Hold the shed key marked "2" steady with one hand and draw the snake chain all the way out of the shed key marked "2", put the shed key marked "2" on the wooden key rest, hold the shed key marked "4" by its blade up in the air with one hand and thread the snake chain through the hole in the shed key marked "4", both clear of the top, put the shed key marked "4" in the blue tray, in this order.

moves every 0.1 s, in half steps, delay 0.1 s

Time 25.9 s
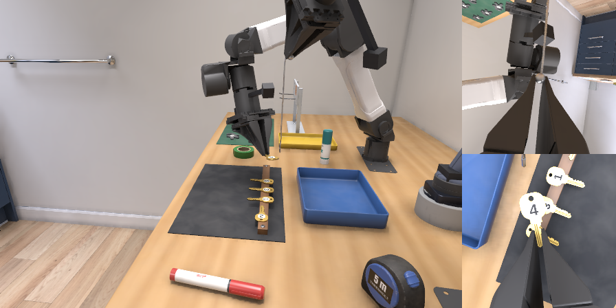C521 R518561402518589458406503467007 L523509385456556570414497448009

R512490474499534482500 L501496516
R513490472499532484500 L500496512
R514490474498524486500
R513490480498518489500
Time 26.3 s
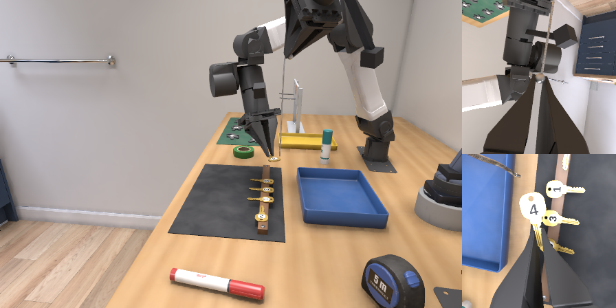C521 R520560398518587454402515489007 L524509387456556570414497448009

R508492487
hold
hold
hold
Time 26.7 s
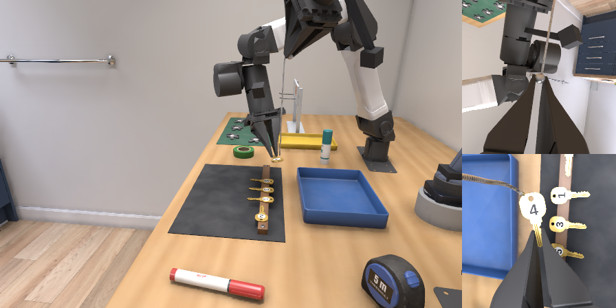C521 R521559396519586453402519495007 L524509387456556570414497448009

hold
hold
hold
hold
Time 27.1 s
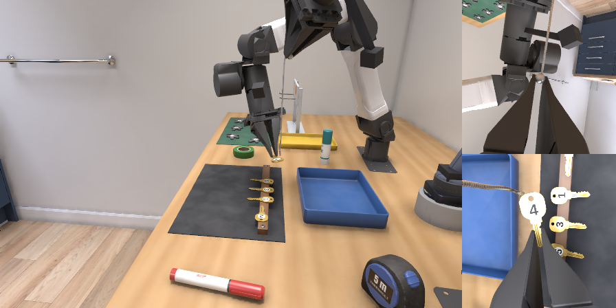C521 R521559396519586453402519495007 L524509387456556570414497448009

hold
hold
hold
hold
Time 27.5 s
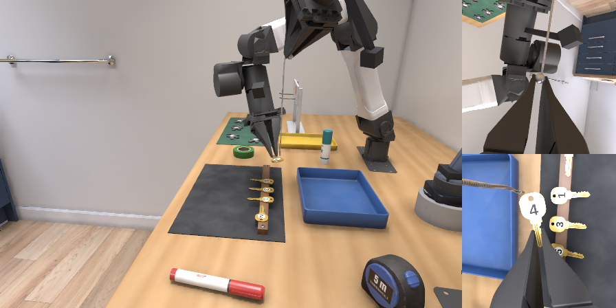C521 R521559396519586453402519495007 L524509387456556570414497448009

R503490492496498501500
R504488488491496503500
R503488492 L499500504
L499504504
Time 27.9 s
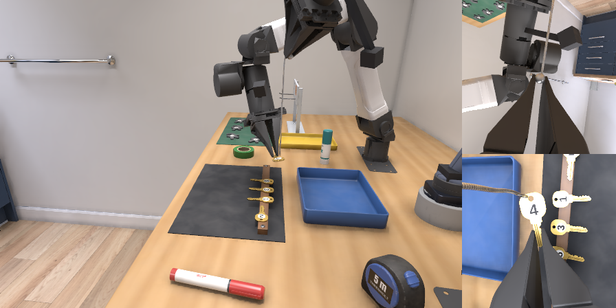C521 R522559395519585451402518493007 L524509387456556570414497448009

R503494494 L500510502
L500514500
R500494498 L502510500
L502506500
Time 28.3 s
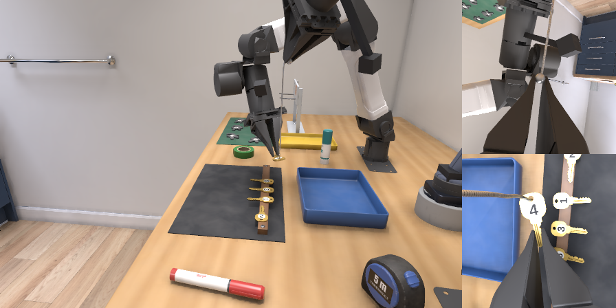C521 R522559395519585451402518493007 L523511388456556570414497448009

hold
hold
hold
hold
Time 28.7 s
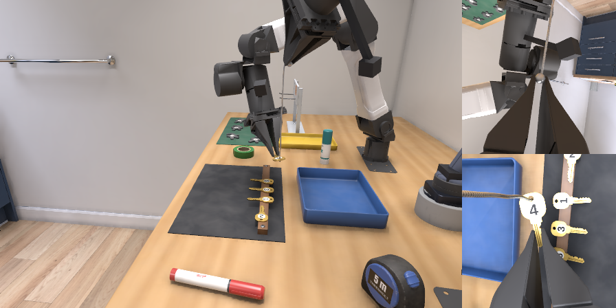C521 R522559395519585451402518493007 L524512388456556570414497448009

hold
hold
L500506500
R502492498500500500500 L502516498500500500500
